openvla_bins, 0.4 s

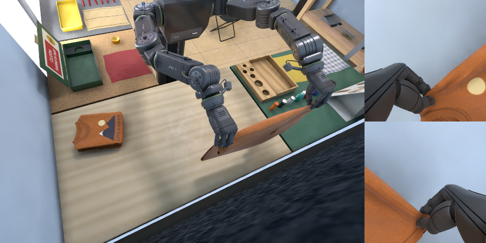R 132 61 516, 11 79 61, 41 52 -75, 0, tips 13 30 105, 18 41 105, 4 42 106, -10 39 103, -23 40 92. L 469 -58 614, 10 79 61, -41 -52 75, 1, tips 13 -29 104, 18 -43 106, 7 -43 106, -10 -38 103, -23 -40 92. Base. Camera 819, 8 -47 -88

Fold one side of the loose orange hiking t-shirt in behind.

131 129 120 125 129 127 1 128 128 128 128 128 128 128 128 128 128 128 128 128 128 128 131 129 119 125 128 128 0 128 128 128 128 128 128 128 128 128 128 128 128 128 128 128 128 128 128
